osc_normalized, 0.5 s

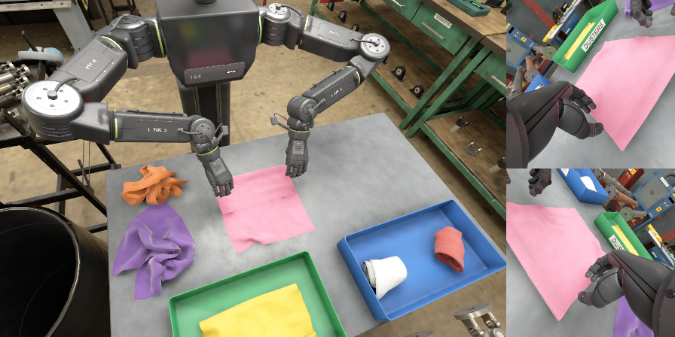R 432 -64 892, -7 -3 -100, 94 32 -7, 27, tips 13 20 105, 18 59 105, 4 59 105, -10 60 102, -23 61 92. L 431 160 891, -7 3 -100, -94 32 7, 27, tips 13 -20 105, 18 -59 106, 4 -59 105, -11 -59 102, -23 -61 91. Base. Camera 802 -150 1563, -50 24 -83, 33 94 8

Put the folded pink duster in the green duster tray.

[-0.186, 0.006, -0.276, 0.054, -0.169, -0.075, 0.34, 0.000, 0.000, 0.000, 0.000, 0.000, 0.000, 0.000, 0.000, 0.000, 0.000, 0.000, 0.000, 0.000, 0.000, 0.000, -0.189, 0.003, -0.276, -0.054, -0.176, 0.077, 0.33, 0.000, 0.000, 0.000, 0.000, 0.000, 0.000, 0.000, 0.000, 0.000, 0.000, 0.000, 0.000, 0.000, 0.000, 0.000, 0.000, 0.000, 0.000]
